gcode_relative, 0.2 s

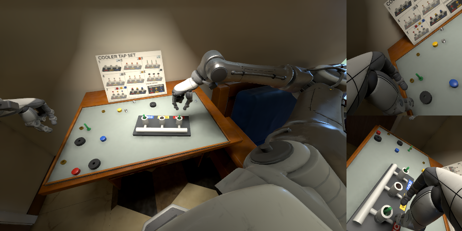R 481 -283 140, -1 0 -100, 52 86 0, 9, tips 16 33 134, 17 69 136, 7 47 79, -11 44 71. L 584 215 185, 0 0 -100, -97 26 0, 8, tips 16 -33 134, 17 -68 135, 7 -47 80, -11 -43 71. Base. Camera 126 -40 507, 62 -35 -70, -49 -87 0

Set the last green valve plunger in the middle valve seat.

T1 G91 G1 X8.9 Y-16.0 Z23.0 A-0.3 B-0.4 C-8.3 S9.0
T2 G91 G1 X32.2 Y-13.4 Z-24.3 A0.0 B0.0 C0.0 S4.5
T2 M100 (thumb) 0.2 -6.3 -2.2
T2 M100 (index) 1.8 5.4 -1.4
T2 M100 (middle) 0.9 0.1 -1.6
T2 M100 (ring) 0.0 -0.8 -1.5
